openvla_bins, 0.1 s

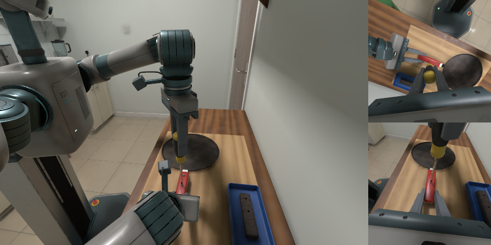R -13 228 526, 12 27 96, 99 5 -14, 30. L -12 71 484, 2 87 49, -40 -44 80, 29. Base. Camera 505, -2 -87 -49

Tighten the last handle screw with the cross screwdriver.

128 128 128 128 128 128 39 128 128 128 129 164 148 0 128 128 128
